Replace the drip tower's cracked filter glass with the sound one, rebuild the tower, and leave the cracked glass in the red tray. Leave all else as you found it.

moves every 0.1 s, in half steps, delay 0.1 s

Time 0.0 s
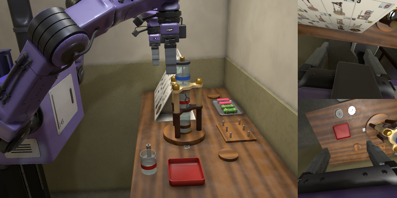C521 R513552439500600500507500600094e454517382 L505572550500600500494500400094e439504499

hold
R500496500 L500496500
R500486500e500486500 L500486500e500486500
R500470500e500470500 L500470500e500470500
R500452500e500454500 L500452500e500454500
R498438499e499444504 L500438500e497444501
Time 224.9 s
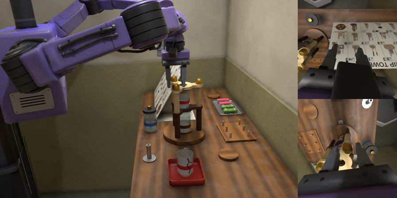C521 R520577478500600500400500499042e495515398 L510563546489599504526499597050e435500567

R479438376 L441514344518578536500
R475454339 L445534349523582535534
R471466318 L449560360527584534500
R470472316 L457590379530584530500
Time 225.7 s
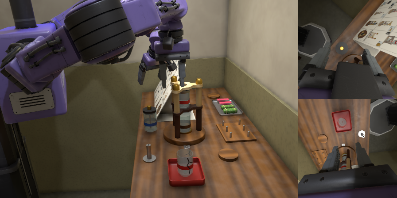C521 R513564433501600501400501499042e479513359 L496583506477585548590500543084e452499535

L486636436531572509500
R496498479 L490616444528562504500e531580410
Re498508496 L491590455522548501500e524574440
L493560470514532501500e516558467
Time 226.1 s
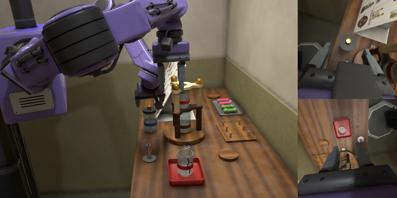C521 R512563425500600500400500499042e472515351 L494605496497573568600500505084e460514515

L496534482
L499514492503508500500
hold
hold
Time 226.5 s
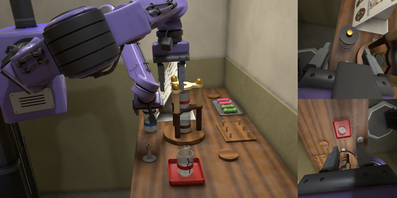C521 R511563425500600500400500499042e472516351 L493609493502571571600500497084e461518513

L499500502
hold
L500506507
L501518518e507520520
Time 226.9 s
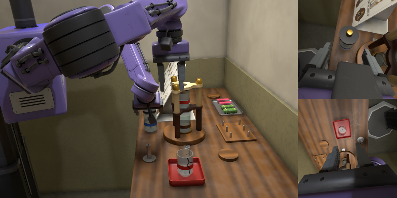C521 R511563425500600500400500499042e472516351 L493609494502571571600500497084e461518513

L502536537e510534536
L501554554
L501564564
L501562561
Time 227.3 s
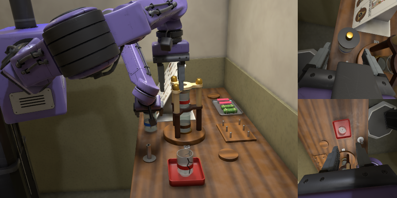C521 R511563425500600500400500499042e472516351 L494615499502571571600500497084e462522517

L501552551
L501540541
L501528528
hold
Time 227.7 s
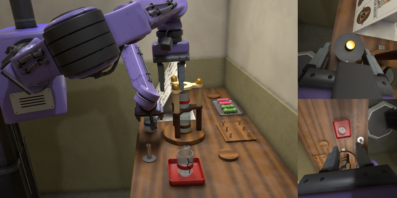C521 R511563425500600500400500499042e472516351 L494623508502571571600500497084e463527523

L500508507
hold
hold
hold
L500500500500500500470
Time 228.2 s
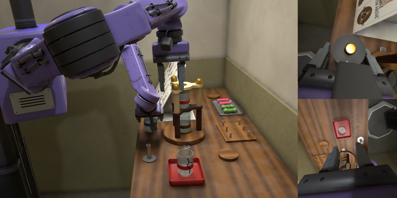C521 R511563425500600500400500499042e472516351 L494624508502571571600500497084e463528523

hold
hold
hold
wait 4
L500482500500500500490
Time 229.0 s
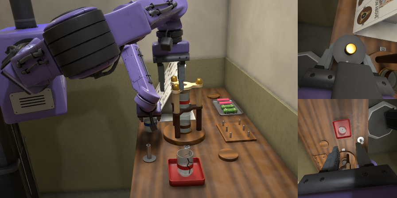C521 R511563425500600500400500499042e472516351 L494624508502571571600500497061e463528523

L500462500
L500430500
L497404500
L498372499
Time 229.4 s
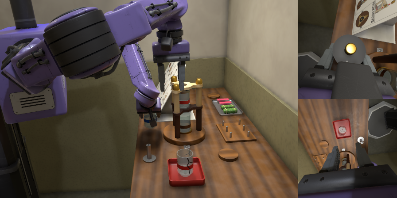C521 R512563425500600500400500499042e472516351 L494618508502571570600500497061e463524524

L500348500
L504330498
L511326496503504500500
L533332487508526499500
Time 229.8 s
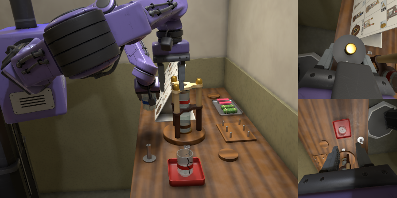C521 R512563425500600500400500499042e472516351 L494595508502571570600500497061e458509527

L558344477514556498500
L591362464520590493500
L616382451525612491500
L627406443523606490500
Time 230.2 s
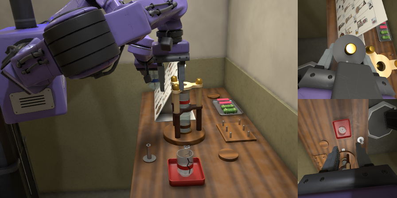C521 R511563425500600500400500499042e472516351 L504572505525566570594499467061e450493526

L628430442519586489500
L615464445512556491500
L599496453
L567520468
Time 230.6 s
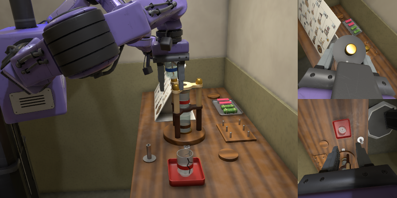C521 R511563425500600500400500499042e472516351 L523562496557558558571500430061e447489524

L537532481
L515528494
hold
hold
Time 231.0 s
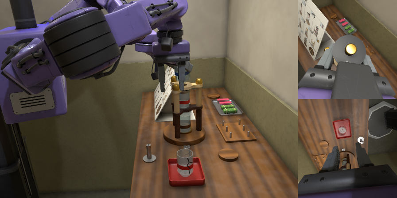C521 R512563425500600500400500499042e472516351 L529566493560557556568500427061e451494520

hold
hold
hold
hold
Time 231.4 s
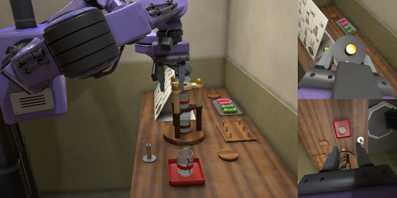C521 R512563425500600500400500499042e472516351 L529566493560557556568500427061e451495520

L497502498
L497508498
L496510495
hold
L495504496
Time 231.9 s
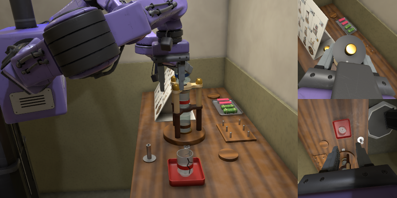C521 R511563425500600500400500499042e472516351 L529567493560557556568500427061e451495520

L494500495
L492500494
L492498494
L497500498495500504500
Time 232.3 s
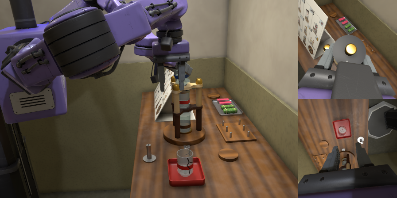C521 R511563425500600500400500499042e472516351 L529568492560557556568500427061e451495519

L502502501490500510500
L505502506486500515500
L507504508484500518500
L507504510484500518500
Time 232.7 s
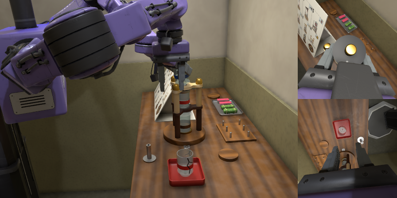C521 R511563425500600500400500499042e472516351 L529568492558561554568500427061e452496522

L507504508486500515500
L505506506
L504508505
L503508502
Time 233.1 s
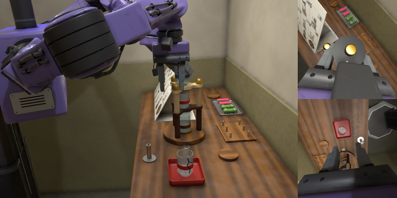C521 R512563425500600500400500499042e472516351 L530569493552570549568500427061e453497526

L502508501
L500510500
hold
hold
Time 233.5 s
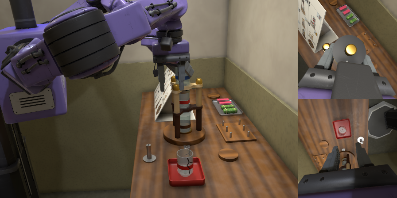C521 R511563425500600500400500499042e472516351 L530571494552571549568500427061e453498526

L500502500
hold
hold
L500498500
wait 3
L500500500500500500519
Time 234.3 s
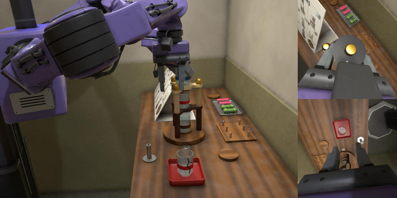C521 R511563425500600500400500499042e472516351 L530571494552571549568500427061e453498526

hold
hold
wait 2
L494492495
L484484488
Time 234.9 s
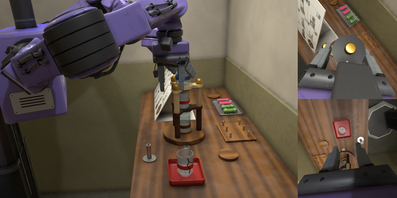C521 R511563425500600500400500499042e472516351 L530571494552571549568500427080e453498526

L471466475
L460448464
L446426449
L434410439
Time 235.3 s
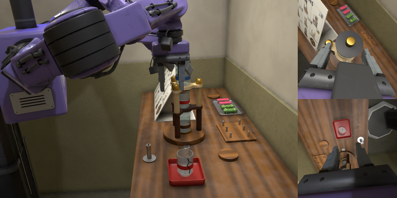C521 R511563425500600500400500499042e472516351 L526566490552571548568500427080e451496525

L428404432
L429406435
L441422445
L454438457
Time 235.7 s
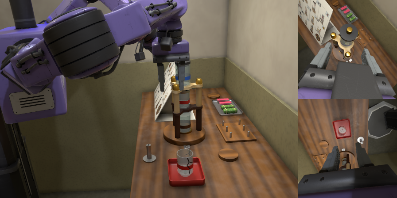C521 R511563425500600500400500499042e472516351 L515551480552570548568500427080e445487521

L472462474
hold
hold
hold
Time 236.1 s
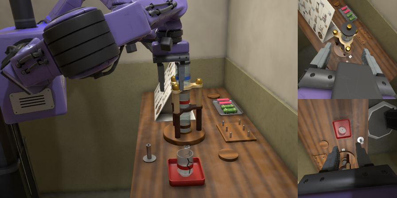C521 R511563425500600500400500499042e472516351 L511545475552571549568500427080e441483518

hold
hold
hold
hold
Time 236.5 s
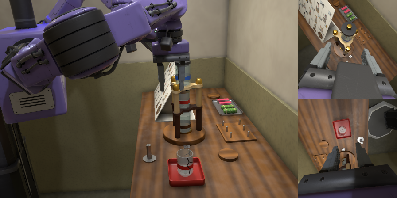C521 R511563425500600500400500499042e472516351 L511545475552571549568500427080e441483518

hold
hold
hold
hold
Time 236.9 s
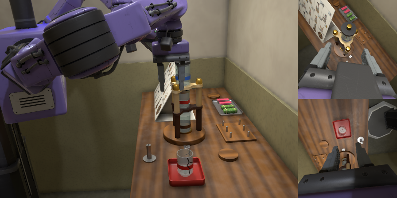C521 R511563425500600500400500499042e472516351 L511545475552571549568500427080e441483518

done
